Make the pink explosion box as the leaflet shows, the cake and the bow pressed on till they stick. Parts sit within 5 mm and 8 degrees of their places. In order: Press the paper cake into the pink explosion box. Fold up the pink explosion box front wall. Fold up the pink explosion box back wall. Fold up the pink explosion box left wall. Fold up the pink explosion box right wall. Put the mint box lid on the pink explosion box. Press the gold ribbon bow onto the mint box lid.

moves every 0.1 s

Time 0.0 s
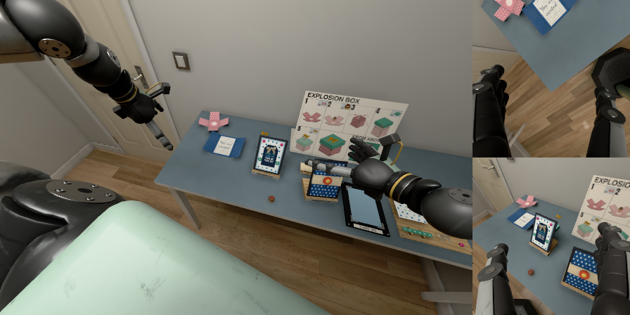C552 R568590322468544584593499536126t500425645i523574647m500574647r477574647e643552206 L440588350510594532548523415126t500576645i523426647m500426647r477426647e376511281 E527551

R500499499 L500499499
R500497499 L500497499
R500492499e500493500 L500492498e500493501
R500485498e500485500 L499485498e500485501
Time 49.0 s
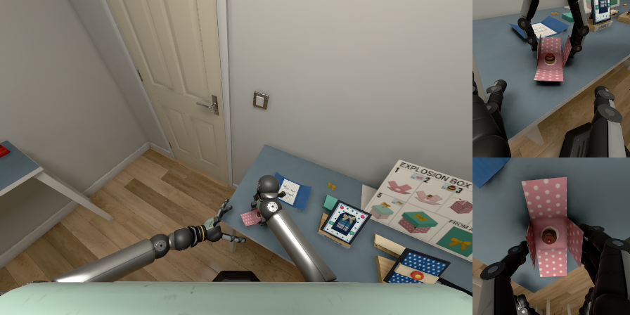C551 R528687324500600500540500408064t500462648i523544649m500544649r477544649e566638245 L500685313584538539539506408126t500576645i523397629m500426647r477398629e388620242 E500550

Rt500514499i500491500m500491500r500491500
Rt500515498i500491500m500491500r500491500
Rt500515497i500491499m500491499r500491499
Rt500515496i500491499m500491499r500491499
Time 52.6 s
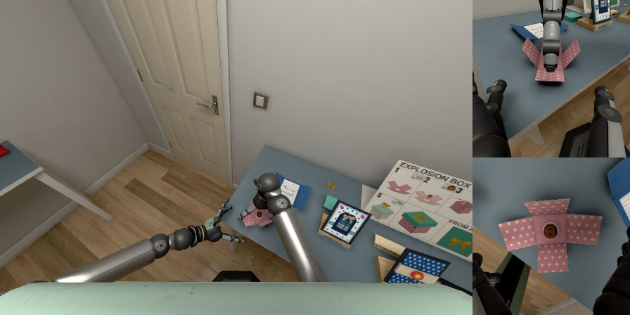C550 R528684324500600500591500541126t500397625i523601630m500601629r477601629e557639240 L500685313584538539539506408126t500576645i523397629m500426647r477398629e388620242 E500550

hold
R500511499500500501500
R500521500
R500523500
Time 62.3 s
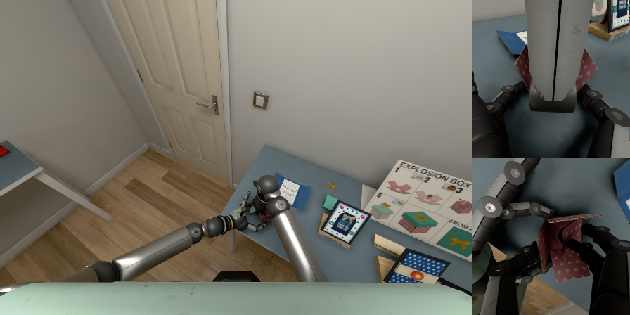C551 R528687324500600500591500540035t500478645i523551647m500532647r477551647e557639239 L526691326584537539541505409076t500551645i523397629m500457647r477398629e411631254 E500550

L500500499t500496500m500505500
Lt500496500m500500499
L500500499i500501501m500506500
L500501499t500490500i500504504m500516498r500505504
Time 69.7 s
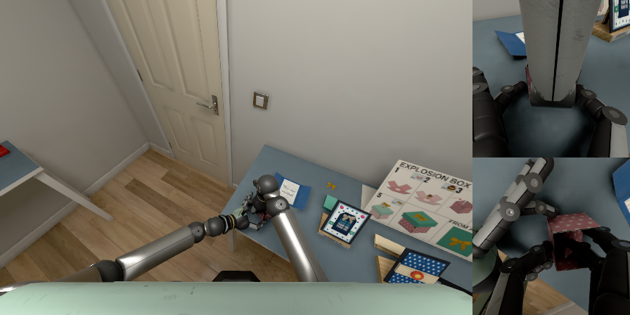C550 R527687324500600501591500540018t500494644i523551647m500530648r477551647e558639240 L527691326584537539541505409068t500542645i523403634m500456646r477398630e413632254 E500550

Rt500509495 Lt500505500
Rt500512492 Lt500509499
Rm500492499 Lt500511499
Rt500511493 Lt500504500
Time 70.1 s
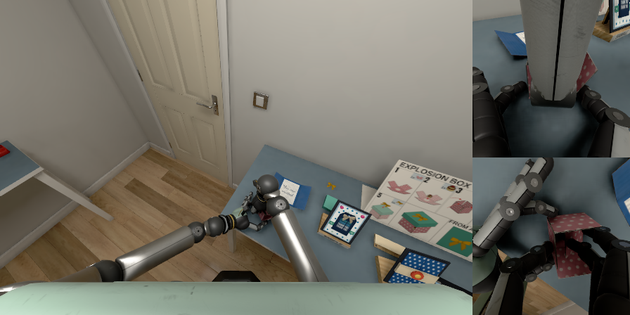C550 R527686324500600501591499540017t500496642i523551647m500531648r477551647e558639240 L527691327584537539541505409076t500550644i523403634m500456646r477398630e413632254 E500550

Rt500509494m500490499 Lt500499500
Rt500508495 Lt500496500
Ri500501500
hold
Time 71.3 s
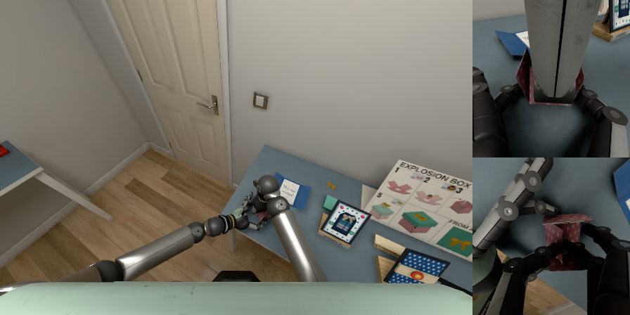C551 R528687324500600500591500540000t500504637i523552647m500520647r477551647e557639239 L527691326584537539541505409071t500545645i523403634m500456646r477398630e413632254 E500550

Lt500505499m500500501
Rm500496499 Lt500501500
Rm500495499 Lm500501500
Lt500498501m500501500
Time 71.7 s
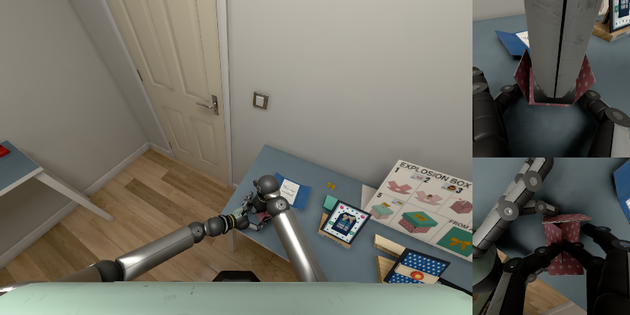C551 R528687324500600500591500540000t500504637i523552647m500519647r477551647e557639239 L527691326584537539541505409074t500548645i523403634m500456647r477398630e413632254 E500550

Lm500501499
Lt500497501
Lt500496500
Lt500495500
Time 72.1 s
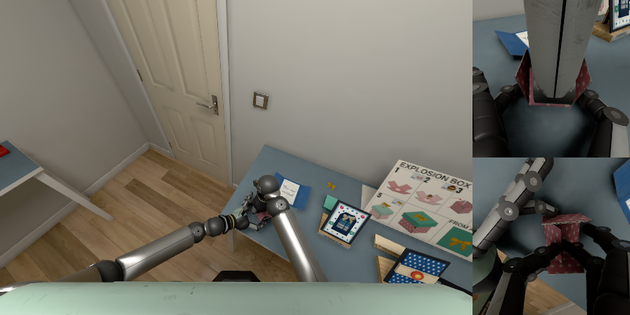C551 R528687324500600500591500540000t500504637i523552647m500519647r477551647e558639239 L527691326584537539541505409072t500545645i523403634m500456646r477398630e413632254 E500550

hold
Lt500498499
Lt500501499
Lt500503499
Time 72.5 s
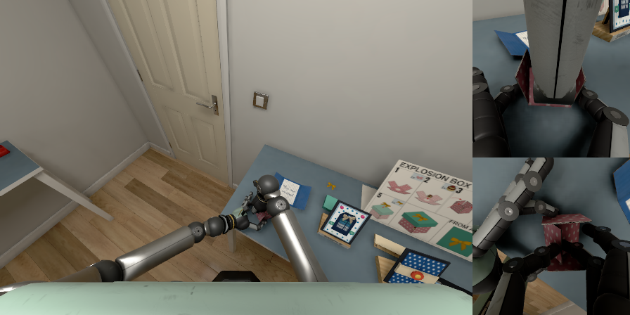C551 R528687324500600500591500540000t500504637i523552647m500519647r477551647e558639239 L527691326584537539541505409070t500544645i523403634m500456646r477398630e413632254 E500550

Rt500502499i500506500r500505500 Lt500505500m500501501
Rt500504497 Lt500503500
Rt500506495i500505500 Lt500501500m500500501
Ri500504500r500504500 Lm500500499
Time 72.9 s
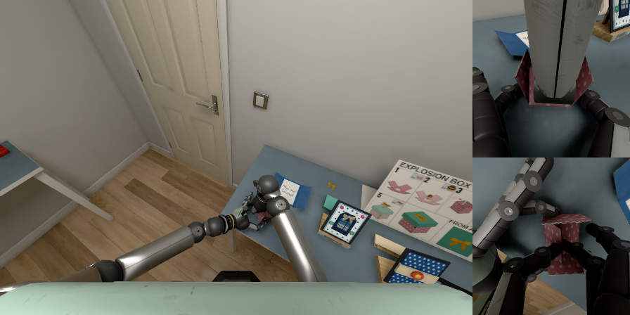C551 R528687324500600500591500540000t500505635i523558647m500519647r477556647e558639239 L527691326584537539541505409073t500547645i523403634m500456647r477398630e413632254 E500550

Ri500504500 Lm500500499
Rt500503497i500504500r500503500
Rt500503498i500504500m500495499r500503500
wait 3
L501500499t500497500i500495495m500503500r500499499
Lt500495500m500505500
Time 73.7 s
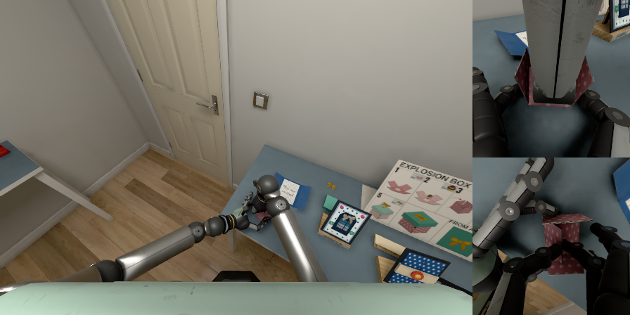C551 R528687324500600500591500540000t500506634i523563647m500519647r477560647e558639239 L528691326584537539541505409072t500546645i523402634m500456646r477398630e413632254 E500550

L501500500t500495500m500501500
Lt500497500m500504500
L501499500t500492500i500497498m500514499r500501501
Lt500485498i500501501m500524496r500504503
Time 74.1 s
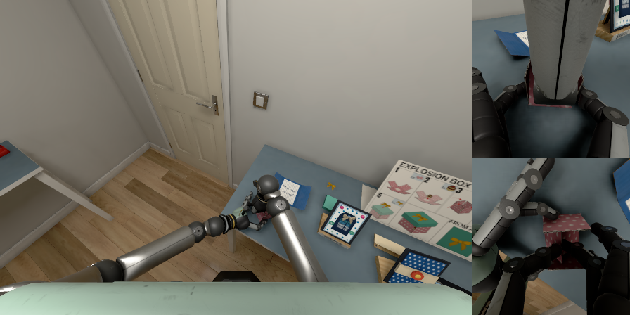C551 R528687324500600500591500540000t500506634i523563647m500519647r477560647e558639239 L528691327584537540541505409061t500541645i523401633m500462646r477400631e414632254 E500550

Lt500483498i500504503m500524495r500507506
Lt500481497i500507505m500526494r500507505
L502499499t500480497i500507505m500527494r500506505
Li500507504r500507505
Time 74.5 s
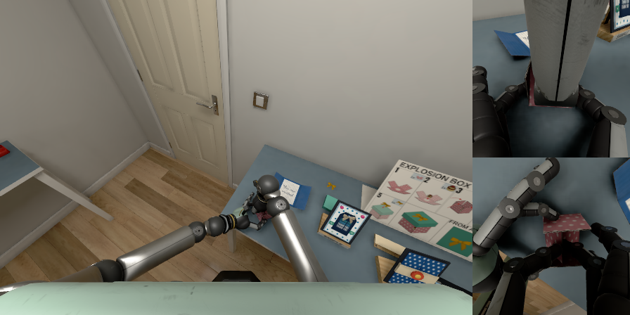C551 R528687324500600500591500540000t500506634i523563647m500519648r477560647e558639239 L528691327584537539541505409058t500539645i523408638m500463646r477407637e414632255 E500550

Li500507504r500507504
Li500507504m500528493r500505503
Li500507504r500504503
Li500507503r500506504
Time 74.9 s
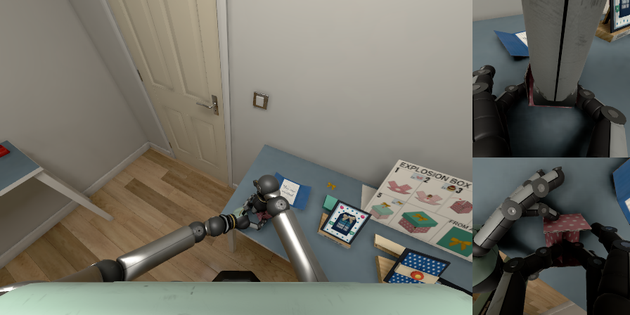C551 R528687324500600500591500540000t500507634i523563647m500519648r477560647e558639239 L528691327584537540541505409058t500539645i523417643m500463646r477411640e414632255 E500550

Lr500505503
Li500504502r500501500
L501500499499500500500r500501501
R500498500 Lr500504502
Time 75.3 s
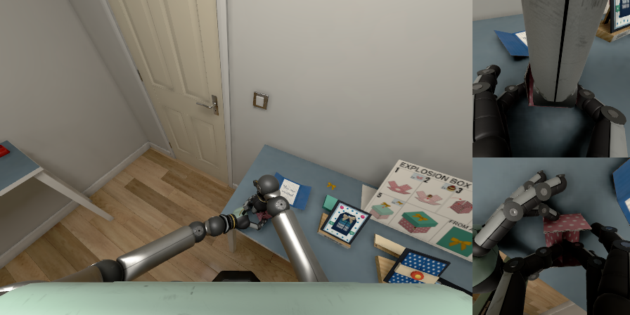C551 R528687324500600500591500540000t500507634i523563647m500520648r477560647e558639239 L528691327584537539541505409058t500539645i523422645m500463646r477411640e414632255 E500550

R501495500
R503491501i500504500r500503501 Lr500500499
R506486501
R508478502i500504500r500503500
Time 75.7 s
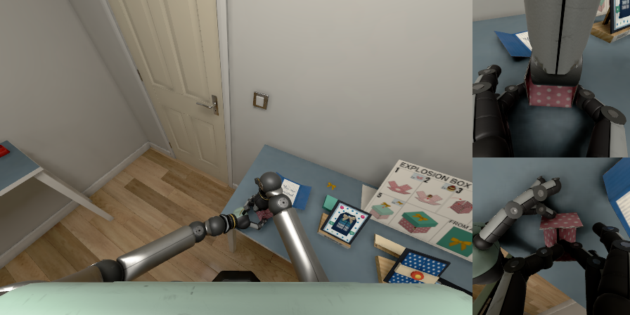C551 R529682325500600500591500540000t500508633i523567647m500517647r477563648e557639240 L528691327584537540541505409058t500539645i523422645m500463646r477416643e414632255 E500550

R510473503r500504499
R512471506502503499500m500497499r500505499
R515473510503507498500
R525476518506511496500r500503500
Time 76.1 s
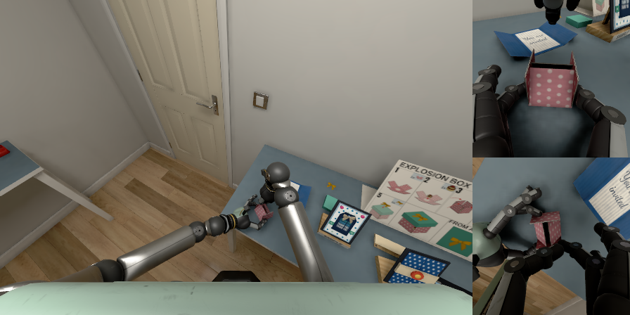C550 R535670329502600504594497534000t500508633i523569647m500517647r477568647e558639243 L528691327584537539541505409058t500539645i523422645m500463646r477415643e414632255 E500550

R536482523508513495500
R544488525509514496500
R546494523508515497500
R548497521507516497500
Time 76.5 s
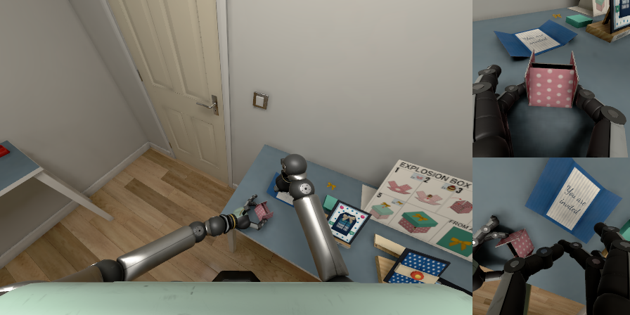C551 R555666340510598515599489511000t500508633i523569647m500517647r477569647e568638248 L528691327584537540541505409058t500539645i523422645m500463646r477415643e414632255 E500550

R549500518507515498500 L499500499
R550503515506515500500
R551505511504515501500
R552506507503515501500
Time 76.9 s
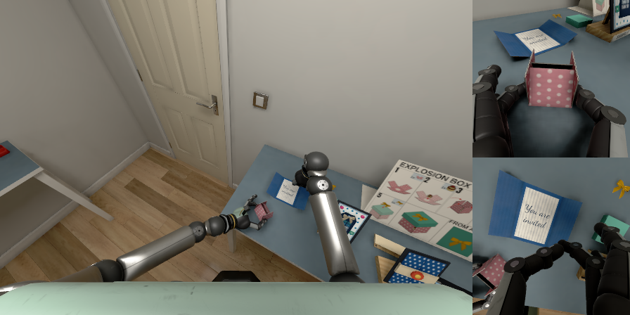C551 R577668347513597519599489487000t500508633i523569647m500517647r477569647e573637249 L528691327584537539541505409058t500539645i523422645m500463646r477415643e413632254 E500550

R553507504502516502500
R552509500499516503500
R551510496497515504500
R551511491496515505500
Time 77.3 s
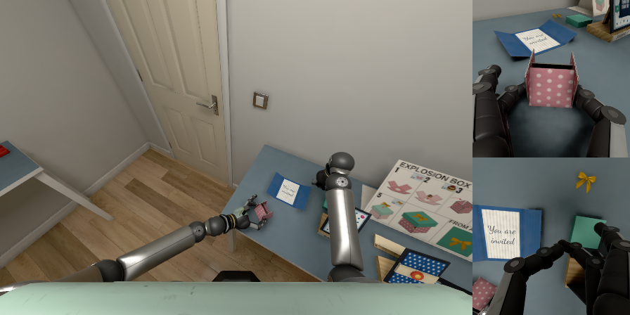C551 R601672347511598514593494464000t500508633i523569647m500517647r477569647e573636253 L528691327584537539540505409058t500539645i523422645m500463646r477415643e413632254 E500550

R548511488494514505500
R543511485493513504500
R536510484493511504500
R525509487494508503500
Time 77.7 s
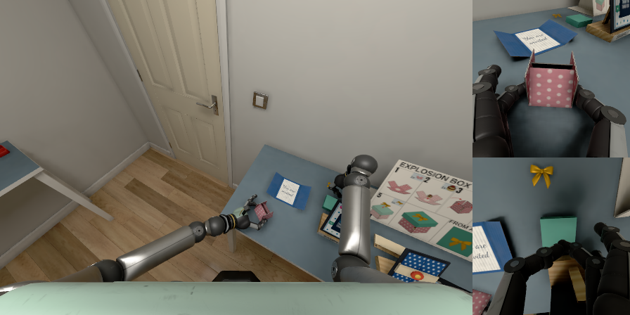C551 R618678341505600502585496448000t500508633i523569647m500517647r477569647e577634259 L528691327584537539541505409058t500539645i523422645m500463646r477415643e413632254 E500550

R516508489495505502500
R508505493497503501500
hold
hold
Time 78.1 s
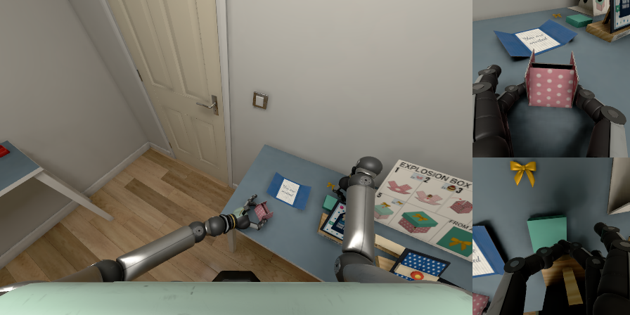C551 R621680339504600498583495445000t500508633i523569647m500517647r477569647e579633260 L528691327584537540541505409058t500539645i523422645m500463646r477415643e413632254 E500550

hold
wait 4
R499498500
hold
R499499499
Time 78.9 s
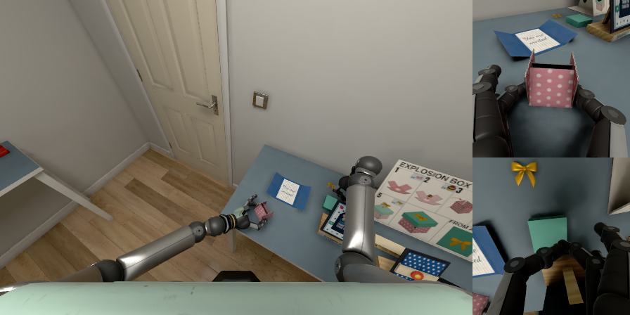C551 R621680339504600498583495445000t500508633i523569647m500517647r477569647e579633260 L528691327584537539541505409058t500539645i523422645m500463646r477415643e413632254 E500550

hold
Rt500497502i500502499m500500501r500502499
Rt500481513i500511496m500514504r500510497
Rt500455519i500522491m500533505r500522491
Rt500433513i500524488m500542501r500524488
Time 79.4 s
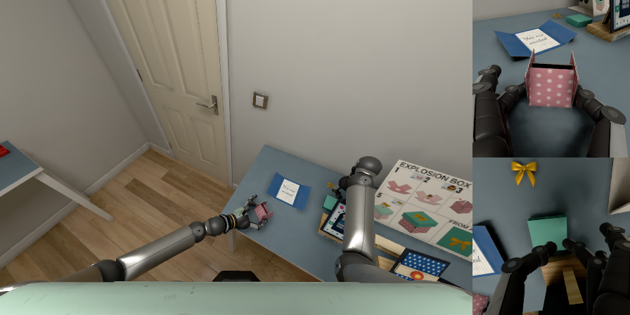C551 R621680339504600498583495445021t500492645i523580643m500531652r477580643e579633260 L528691327584537539541505409058t500539645i523422645m500463646r477415643e413632254 E500550

Rt500439503i500518490m500541496r500517490
Rt500458496i500511492m500528494r500512491
Rt500475494i500508494r500508493
Rt500485495i500506495r500506495
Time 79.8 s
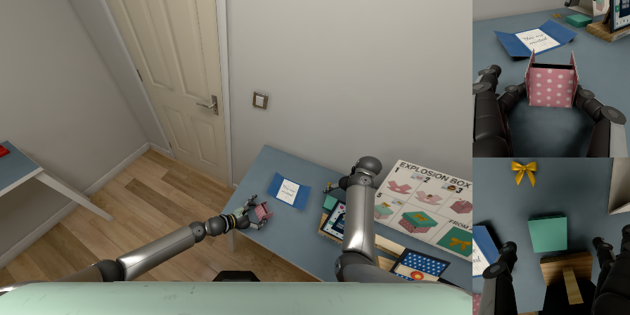C551 R621680339504600498583495445120t500434649i523599632m500571648r477599632e579633260 L528691327584537539541505409058t500539645i523422645m500463646r477415643e413632254 E500550

Rt500489496
R499505499t500498498m500497500
R498517499t500505499m500493500
R497525498499499500500t500509499m500491500
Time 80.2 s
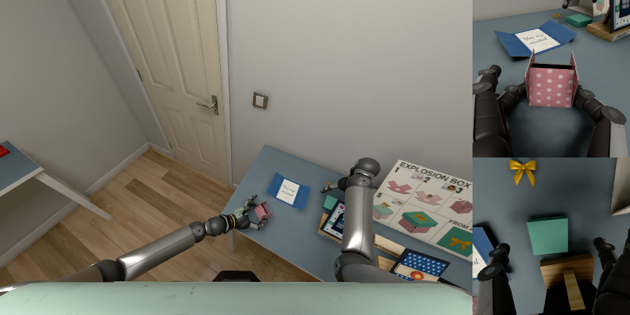C551 R621683339504600498583495445123t500428646i523602629m500569647r477603629e579633260 L528691327584537539541505409058t500539645i523422645m500463646r477415643e413632254 E500550

R497526498t500510499m500490500
R498523498t500509499m500490499
R499519499t500508499m500490499
R499513499t500506500m500496500
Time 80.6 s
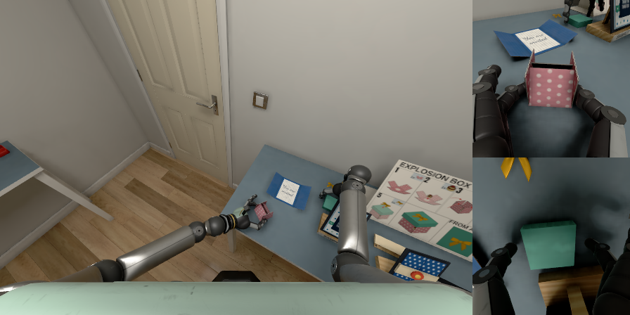C551 R621694338504600497584495446098t500440645i523602629m500556647r477603629e577633260 L528691327584537539541505409058t500539645i523422645m500463646r477415643e413632254 E500550

R499505499t500506500m500496500
Rt500497501i500500501m500494501r500499501
Rt500501501i500496504m500488500r500496503
Rt500507501i500494505m500484500r500494505
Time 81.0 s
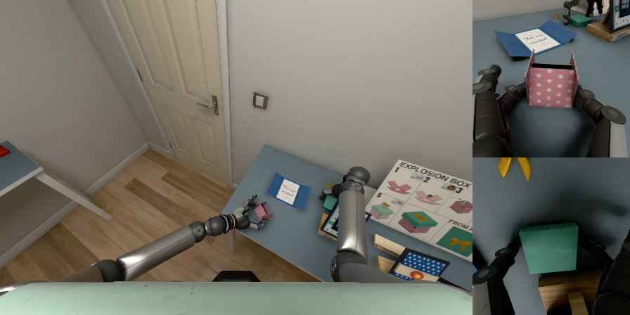C550 R621695338504600497584495446089t500441646i523602630m500549647r477601630e577634261 L528691327584537539540505409058t500539645i523422645m500463646r477415643e413632255 E500550

Rt500509500i500492506r500494505
Rt500510500i500493505m500489499r500494505
Rt500513499i500493505m500489498r500494505
Rt500513499i500493504m500489498r500493505
